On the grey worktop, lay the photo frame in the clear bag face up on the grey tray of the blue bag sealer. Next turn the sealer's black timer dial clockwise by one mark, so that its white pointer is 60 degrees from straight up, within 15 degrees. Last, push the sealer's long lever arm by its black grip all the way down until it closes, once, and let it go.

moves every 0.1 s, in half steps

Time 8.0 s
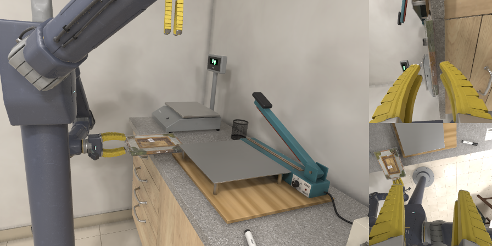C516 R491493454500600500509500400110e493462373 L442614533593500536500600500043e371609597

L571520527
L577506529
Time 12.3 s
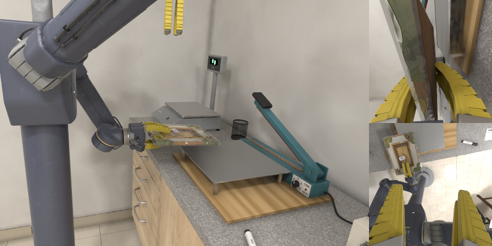C516 R491493454500600500509500400110e493462373 L492586499593500537500600500017e420613560

L562500410
L562500410
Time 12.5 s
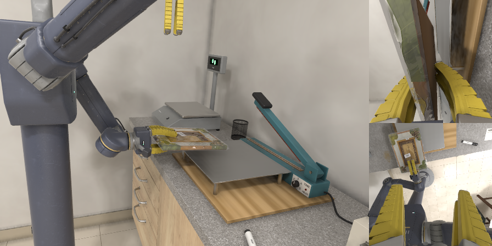C516 R491493454500600500509500400110e493462373 L499586489593500538500600500017e426612550

L561502411
L560506415
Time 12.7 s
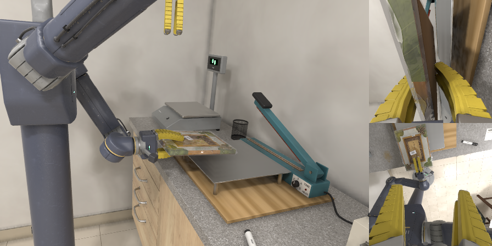C516 R491493454500600500509500400110e493462373 L505586480593500538500600500017e430610541

L551516429
L536528447
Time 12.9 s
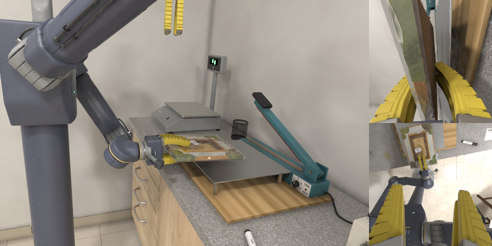C516 R491493454500600500509500400110e493462373 L510588473593500538500600500017e434608533

L522538469
L512540483
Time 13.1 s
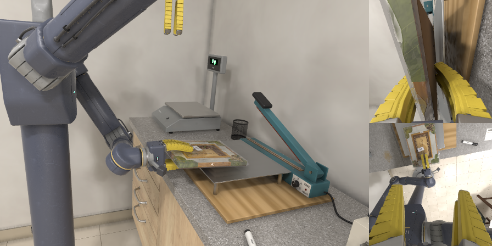C516 R491493454500600500509500400110e493462373 L512592470593500537500600500017e434607530

L504536495
L500530500500500500528
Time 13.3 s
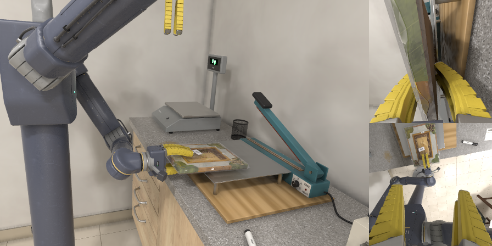C516 R491493454500600500509500400110e493462373 L512596470593500537500600500017e434607530

L499518502
hold
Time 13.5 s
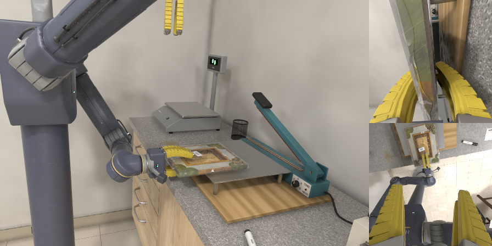C516 R491493454500600500509500400110e493462373 L512597470593500537500600500027e433608530

L500502500
hold
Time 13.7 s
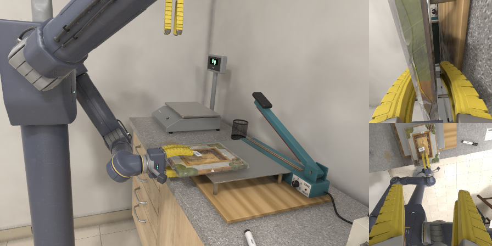C516 R491493454500600500509500400110e493462373 L512597470593500537500600500043e433608530

hold
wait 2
L476500491500506500500
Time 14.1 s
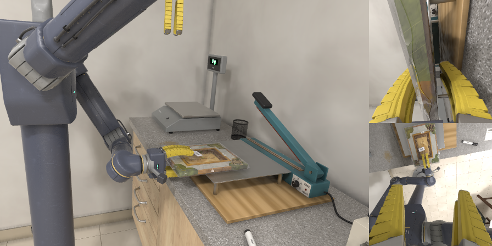C516 R491493454500600500509500400110e493462373 L512597470593500537500600500043e433608530

L450500480500512500500
L427500472500518500500
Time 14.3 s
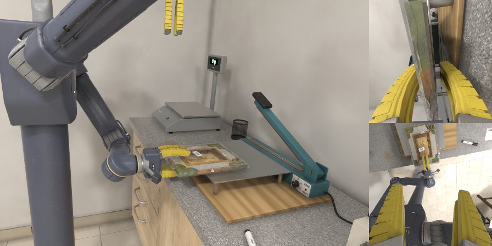C516 R491493454500600500509500400110e493462373 L507597468594500533500600500043e431609531

L416500468500520500500
L412496466500522500500e477514517
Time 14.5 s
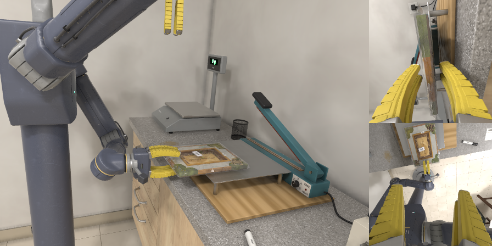C516 R491493454500600500509500400110e493462373 L499597465596500526500600500043e428611533

L418490468500520500500e483510513
L450468480500512500500
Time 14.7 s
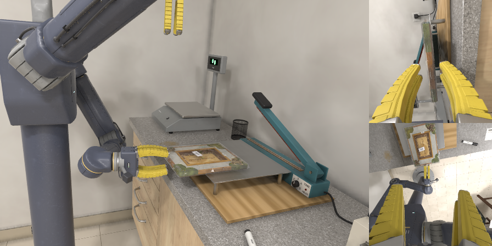C516 R491493454500600500509500400110e493462373 L490596461598500519500600500043e426612535

L486452493
L514458503
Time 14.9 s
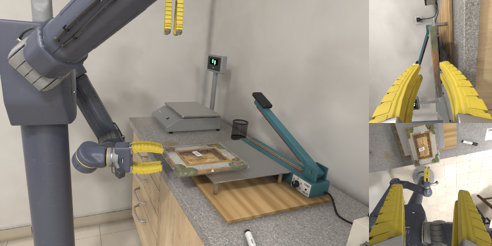C516 R491493454500600500509500400110e493462373 L488591460599501517499600500043e427612534

L528478510
L539492516499496504500
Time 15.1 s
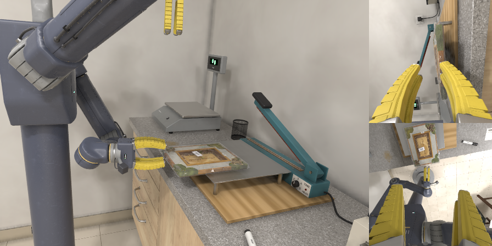C516 R491493454500600500509500400110e493462373 L490589461598501517499600500043e429611534

L548496519497492508500
L558498523496488511500
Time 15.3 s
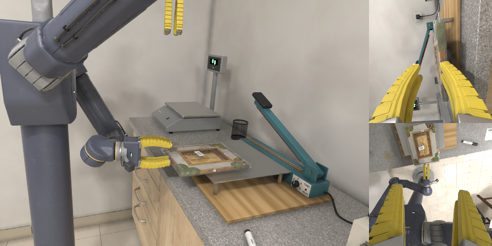C516 R491493454500600500509500400110e493462373 L495588463598503520497600499043e430610534

L567500526495484515500e526482482
L573500528496482518500e533476478
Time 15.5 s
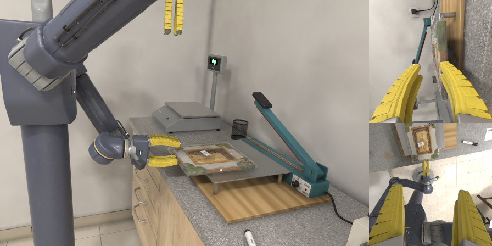C516 R491493454500600500509500400110e493462373 L502588466596509525492600497043e432609532

L573500528496482518500e532476475
L569500527495484515500e532476482
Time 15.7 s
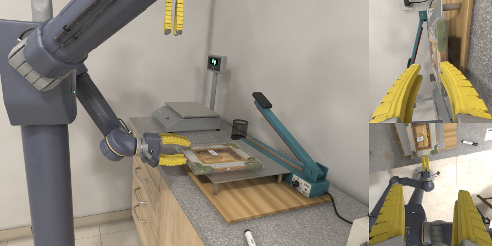C516 R491493454500600500509500400110e493462373 L510588469594515532486599495043e436606530

L567500526496488511500e541468498
L560498523e543466511
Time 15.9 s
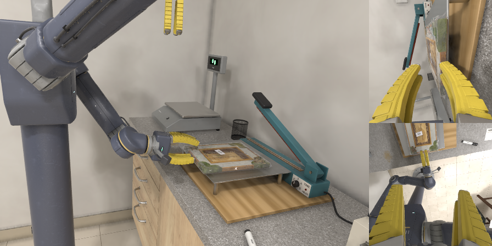C516 R491493454500600500509500400110e493462373 L517588472591520536482598493043e440603529

L548496519
L526484511
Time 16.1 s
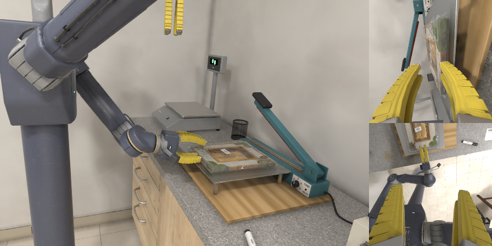C516 R491493454500600500509500400110e493462373 L522588474591521536481598492043e443600531

L508474503
L498478499
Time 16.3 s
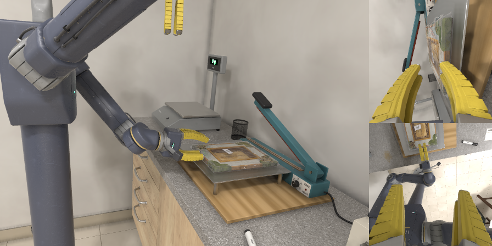C516 R491493454500600500509500400110e493462373 L523585474591521536481598492043e445599531

hold
hold
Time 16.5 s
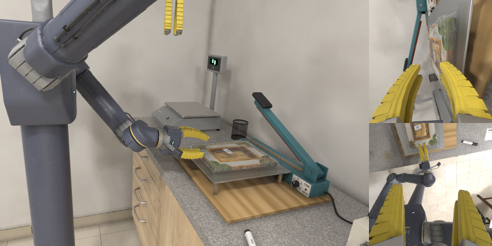C516 R491493454500600500509500400110e493462373 L523584474591521536481598492043e445599531

hold
R513512498502520501460 L512482508490500499500
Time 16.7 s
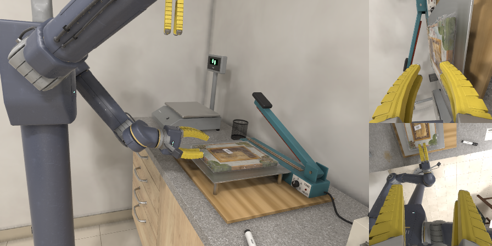C516 R491493454500600500509500400110e493462373 L523584474591520536481598492043e445599531

R529524496504542499460 L527462518477502494500
R547536493506568500460 L542452530469504491500
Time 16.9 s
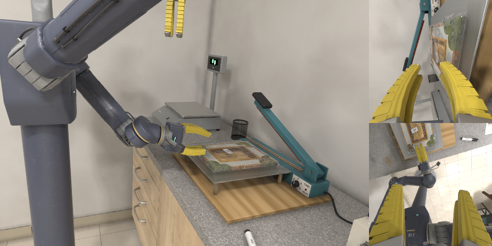C516 R494495454500600502495502400110e494465371 L526581476592522534483597485043e446598533

R554544492508586501500 L548454538467506492460
R560548492509596503460 L556466550463506495460
